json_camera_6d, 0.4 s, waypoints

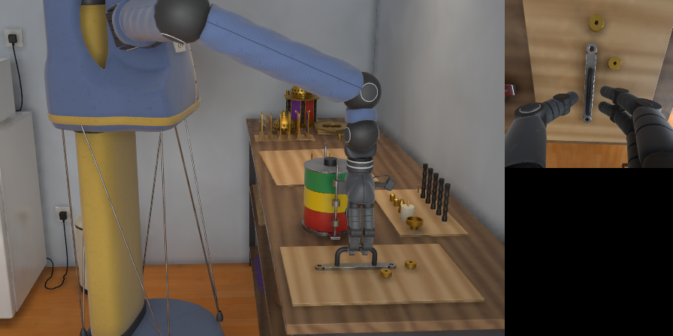R 246 175 1499, 0 96 28, 4 28 -96, 36, tips 0 -30 177, 15 29 178, -15 29 178. Base. Camera 677, 0 -96 -29
{"arm": {"position": [0.246, 0.175, 1.499], "rotation": [0.999, -0.012, 0.041, 0.043, 0.280, -0.959], "gripper": 0.036, "thumb": [0.000, -0.030, 0.177], "index": [0.015, 0.029, 0.178], "middle": [-0.015, 0.029, 0.178]}, "base": [0.000, 0.000, 0.000]}

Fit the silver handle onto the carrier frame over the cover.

{"arm": {"position": [0.247, 0.181, 1.501], "rotation": [0.999, -0.014, 0.040, 0.042, 0.281, -0.959], "gripper": 0.036, "thumb": [0.000, -0.030, 0.177], "index": [0.015, 0.028, 0.179], "middle": [-0.015, 0.029, 0.178]}, "base": [0.000, 0.000, 0.000]}
